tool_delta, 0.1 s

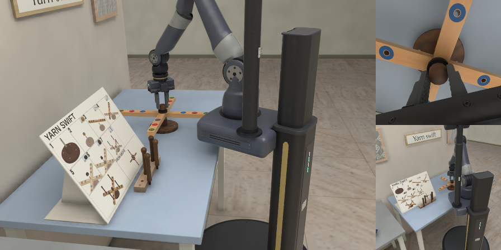R -135 559 1544, 0 100 0, 91 0 42, 31. Base. Camera 670, -1 39 92, 100 4 0

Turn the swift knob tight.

R500500500500500552493 B500500500
